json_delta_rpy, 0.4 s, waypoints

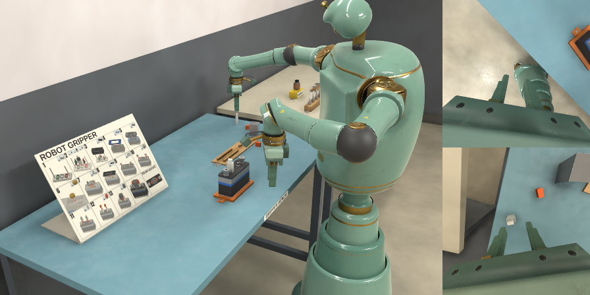R 356 -693 89, -1 0 -100, 10 100 0, 41. L 377 243 185, 1 0 -100, -11 -99 0, 32. Base. Camera 643 1450 845, -9 -91 -41, -99 10 -2

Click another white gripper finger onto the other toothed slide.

{"right": {"position": {"x": -0.6, "y": -12.0, "z": -6.7}, "rotation": {"roll": -0.4, "pitch": 0.0, "yaw": -0.2}, "grip": 0.38}, "left": {"position": {"x": 0.1, "y": 0.1, "z": 0.0}, "rotation": {"roll": 0.1, "pitch": 0.0, "yaw": -0.5}}, "base": {"forward": 0.0, "left": 0.1, "turn_left": 0.0}}
